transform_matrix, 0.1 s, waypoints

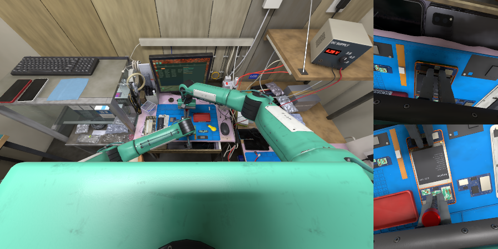R 598 1 56, -26 2 -97, 4 100 1, 6. L 483 3 23, 32 1 -95, 0 100 2, 9. Base. Head 0 60. Camera 122 0 765, 50 0 -87, 0 -100 0
right matrix: -0.965 0.045 -0.258 0.598 0.040 0.999 0.024 0.001 0.258 0.013 -0.966 0.056; gripper: 0.006
left matrix: -0.948 0.001 0.320 0.483 0.006 1.000 0.014 0.003 -0.320 0.015 -0.947 0.023; gripper: 0.009
base: 0.000 0.000 0.000
head: -0.001 1.049

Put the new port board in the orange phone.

right matrix: -0.967 0.035 -0.254 0.597 0.032 0.999 0.019 0.001 0.254 0.010 -0.967 0.054; gripper: 0.000
left matrix: -0.948 0.001 0.318 0.482 0.006 1.000 0.014 0.004 -0.318 0.015 -0.948 0.022; gripper: 0.012
head: -0.007 1.047
